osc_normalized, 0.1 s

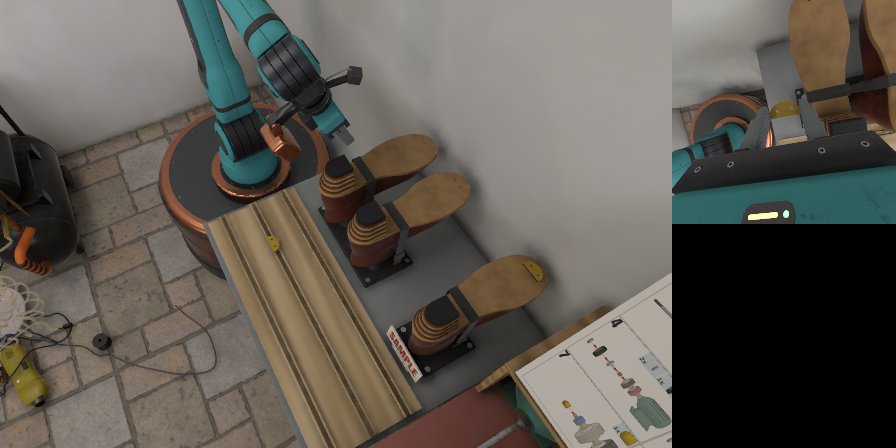R 475 54 981, 8 43 -90, 98 -17 0, 42. Camera 982 -348 1707, -40 31 -86, 61 79 0

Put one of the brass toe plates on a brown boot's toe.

[0.079, 0.121, 0.039, 0.000, 0.000, 0.000, 0.29]
